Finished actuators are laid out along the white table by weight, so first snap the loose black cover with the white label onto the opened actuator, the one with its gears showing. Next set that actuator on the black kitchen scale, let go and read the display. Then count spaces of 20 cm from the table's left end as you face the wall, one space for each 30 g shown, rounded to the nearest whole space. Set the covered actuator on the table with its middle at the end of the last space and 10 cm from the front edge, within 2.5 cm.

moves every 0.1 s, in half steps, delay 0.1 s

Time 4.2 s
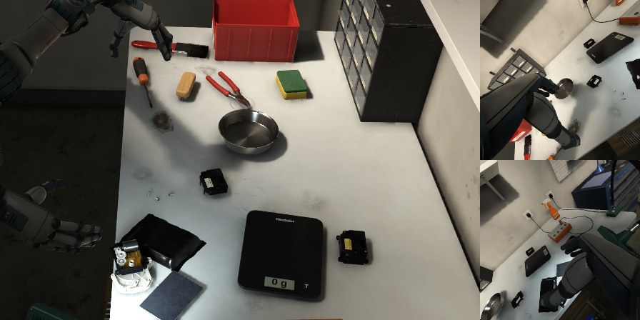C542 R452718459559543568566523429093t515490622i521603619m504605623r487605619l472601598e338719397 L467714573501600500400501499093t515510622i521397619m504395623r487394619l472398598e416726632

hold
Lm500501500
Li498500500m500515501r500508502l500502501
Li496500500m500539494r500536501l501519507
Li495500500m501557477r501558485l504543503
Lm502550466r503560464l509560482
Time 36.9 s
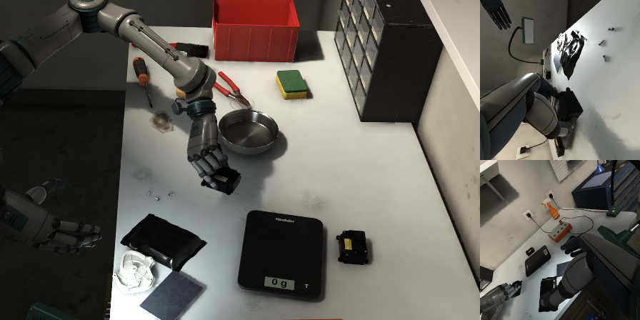C542 R452718459559543569566523429093t515490622i521603619m504605623r487605619l472601598e338719397 L511764535560576475537501593026t515487622i515424623m507467570r492471565l483469557e429720623

L421502574
L423500576e410608530
L424502578501500504500e409596515
L424506578
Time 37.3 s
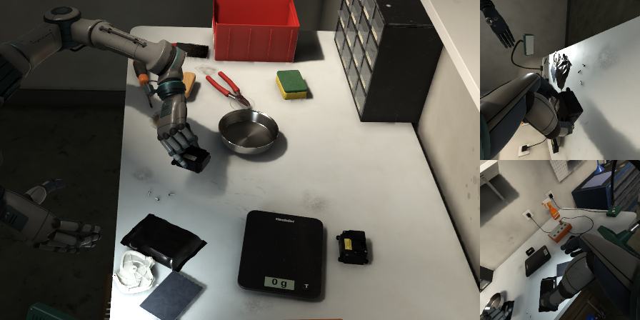C542 R452718459559543569566523429093t515490622i521603619m504605623r487605619l472601598e338719397 L494764551560576475537502593026t515487622i515424623m507467570r492471565l483469557e409743634

L435520565
L450536551
L474550529
L492556510
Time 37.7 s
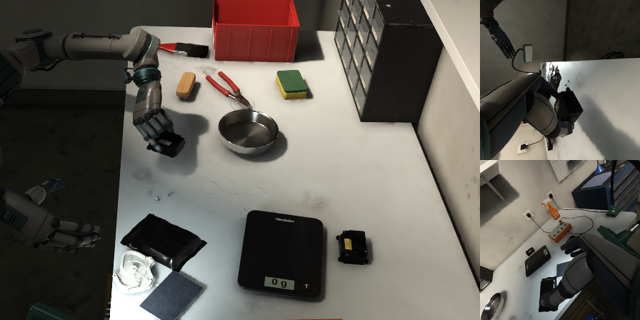C542 R452718459559543569566523429093t515490622i521603619m504605623r487605619l472601598e338719397 L479768565560576475536502593026t515487622i515424623m507467570r492471565l483469557e391758633

L500544500
L500530500
L500514502
hold
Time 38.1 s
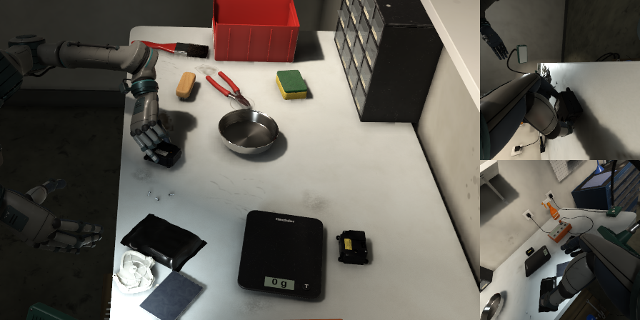C542 R452718459559543568566523429093t515490622i521603619m504605623r487605619l472601598e338719397 L478777566559577475537502593026t515487622i515424623m507467570r492471565l483469557e387761632

L500500500
hold
Lt501482496i502519497
Lt500494499i500506499
Lt500501500i500499500r500500499l500500499
L500498502t500504500i500497500r500500499l500500499
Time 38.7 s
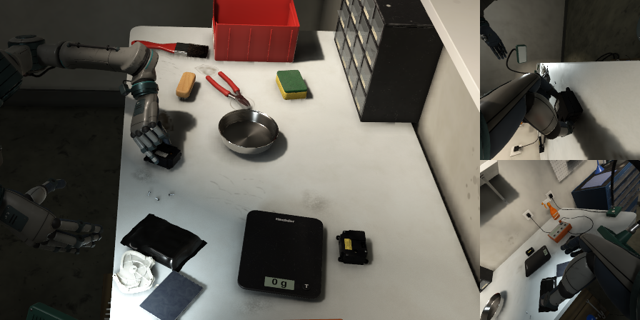C542 R452718459559543568566523429093t515490622i521603619m504605623r487605619l472601598e338719397 L478778566559577476537502593027t515487622i515423623m507467570r492471565l483469557e387761632

L501498504t500505500i501496500r500500501l500500501
L501498506t500514499i501484498m500499508r500500505l500500502
L504496507t500505499i500492499m500499511r499499509l500500508
L503486505t500504500i500491499m499498511l500499510
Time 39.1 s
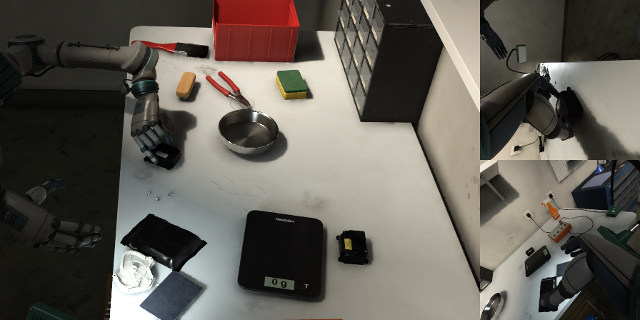C542 R452718459559543568566523429093t515490622i521603619m504605623r487605619l472601598e338719397 L479778567559577476537502593038t515494622i516415623m507467572r492471566l483469557e387761632

L500472502i500498500m499497508r499498508l500499510
L492460502t500502500i500497499m500498506r500499503l500500505
L483452506r500499503l500500504
L470446513m500499503l500499502e487504499
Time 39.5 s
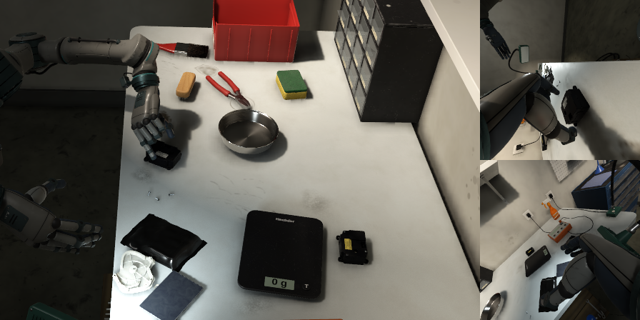C542 R452718459559543568566523429093t515490622i521603619m504605623r487605619l472601598e338719397 L478772568559577476537502593047t515498622i516407622m506464584r491469576l483469567e388759633

L457446518l500499502
L455450519
L459456518l500499502
L468466514
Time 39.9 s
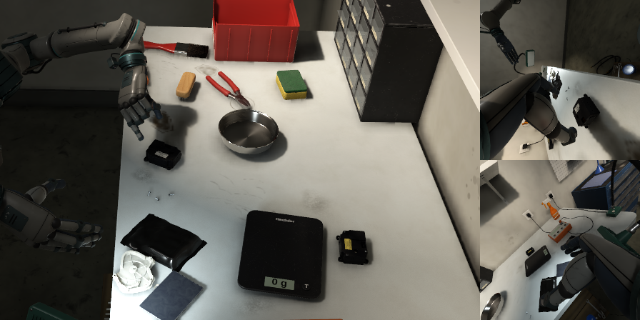C542 R452718459559543569566523429093t515490622i521603619m504605623r487605619l472601598e338719397 L470760571559577476536502593049t515499622i516407621m506464587r491469578l482468569e383760632

L480478509
L491488504
hold
hold
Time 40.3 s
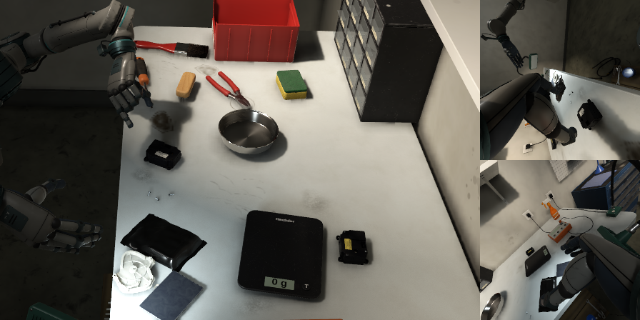C542 R452718459559543568566523429093t515490622i521603619m504605623r487605619l472601598e338719397 L465755573559577476536502593049t515499622i516407621m506464587r491469578l482468570e381760632

hold
hold
hold
hold
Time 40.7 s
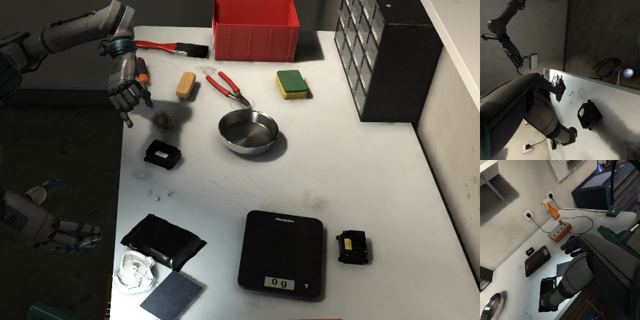C542 R452718459559543568566523429093t515490622i521603619m504605623r487605619l472601598e338719397 L465755573559577475537502593049t515499622i516407621m506464587r491469578l482468570e381760632

hold
hold
hold
hold
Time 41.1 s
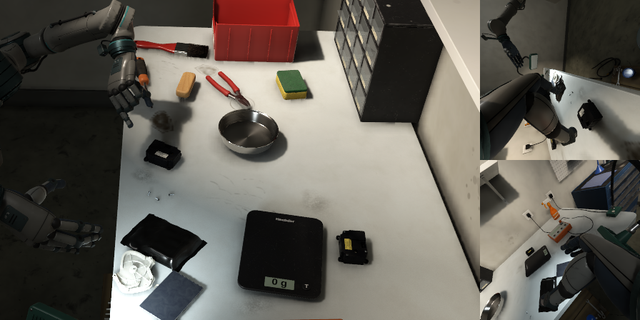C542 R452718459559543568566523429093t515490622i521603619m504605623r487605619l472601598e338719397 L465755573559577475537502593049t515499622i516407621m506464587r491469578l482468570e381760632

done
